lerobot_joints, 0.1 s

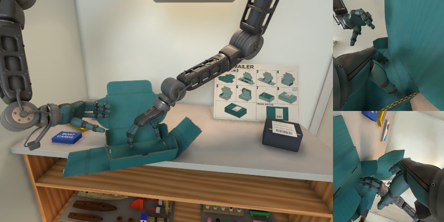R joints 53 49 -123 71 -34 86 -52, 200 -264 125, -28 91 -30, -96 -28 4, 96, tips 15 -12 123, 21 106 124, 4 106 125, -12 107 121. L joints -28 -1 -50 85 -18 -31 -11, 120 -148 21, 4 0 -100, -47 88 -2, 95, tips 15 9 124, 21 -102 125, 4 -102 125, -12 -102 122. Torso joints 591. Base. Camera 738 14 387, -92 -12 -36, -14 99 2
{"right_j1.pos": 53.4, "right_j2.pos": 49.0, "right_j3.pos": -122.7, "right_j4.pos": 70.7, "right_j5.pos": -33.8, "right_j6.pos": 86.2, "right_j7.pos": -52.0, "right_grip.pos": 100, "right_thumb_x.pos": 14.9, "right_thumb_y.pos": -12.3, "right_thumb_z.pos": 123.0, "right_index_x.pos": 21.2, "right_index_y.pos": 105.6, "right_index_z.pos": 124.3, "right_middle_x.pos": 4.0, "right_middle_y.pos": 106.0, "right_middle_z.pos": 125.5, "right_ring_x.pos": -12.3, "right_ring_y.pos": 107.1, "right_ring_z.pos": 121.4, "left_j1.pos": -28.2, "left_j2.pos": -1.3, "left_j3.pos": -49.7, "left_j4.pos": 85.0, "left_j5.pos": -18.4, "left_j6.pos": -30.7, "left_j7.pos": -11.5, "left_grip.pos": 99, "left_thumb_x.pos": 14.7, "left_thumb_y.pos": 8.6, "left_thumb_z.pos": 124.0, "left_index_x.pos": 21.1, "left_index_y.pos": -102.0, "left_index_z.pos": 125.5, "left_middle_x.pos": 4.1, "left_middle_y.pos": -101.7, "left_middle_z.pos": 125.4, "left_ring_x.pos": -12.4, "left_ring_y.pos": -102.3, "left_ring_z.pos": 121.7, "t1.pos": 591.0, "forward.pos": 0.0, "left.pos": 0.0, "turn_left.pos": 0.0}

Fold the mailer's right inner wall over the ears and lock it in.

{"right_j1.pos": 53.4, "right_j2.pos": 49.0, "right_j3.pos": -122.7, "right_j4.pos": 70.7, "right_j5.pos": -33.8, "right_j6.pos": 86.2, "right_j7.pos": -52.0, "right_grip.pos": 100, "right_thumb_x.pos": 15.0, "right_thumb_y.pos": -11.9, "right_thumb_z.pos": 123.0, "right_index_x.pos": 21.1, "right_index_y.pos": 105.6, "right_index_z.pos": 124.4, "right_middle_x.pos": 4.1, "right_middle_y.pos": 105.8, "right_middle_z.pos": 125.0, "right_ring_x.pos": -12.2, "right_ring_y.pos": 107.1, "right_ring_z.pos": 121.1, "left_j1.pos": -29.7, "left_j2.pos": -1.0, "left_j3.pos": -49.5, "left_j4.pos": 85.0, "left_j5.pos": -19.8, "left_j6.pos": -29.5, "left_j7.pos": -11.0, "left_grip.pos": 100, "left_thumb_x.pos": 14.8, "left_thumb_y.pos": 8.0, "left_thumb_z.pos": 124.3, "left_index_x.pos": 21.0, "left_index_y.pos": -101.3, "left_index_z.pos": 125.5, "left_middle_x.pos": 4.1, "left_middle_y.pos": -101.5, "left_middle_z.pos": 125.4, "left_ring_x.pos": -12.4, "left_ring_y.pos": -102.4, "left_ring_z.pos": 121.3, "t1.pos": 591.0, "forward.pos": 0.0, "left.pos": -0.1, "turn_left.pos": 0.0}
